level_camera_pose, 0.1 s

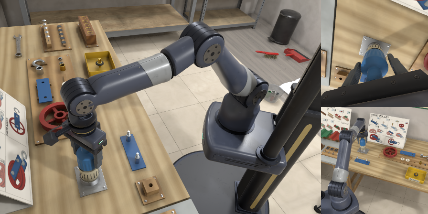R -141 632 460, 0 100 0, -84 0 54, 68. Base. Camera 1543, 7 67 74, 99 -10 0
R465658365500600500416500554068 B500500500

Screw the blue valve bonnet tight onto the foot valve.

R465658365500600500401500511068
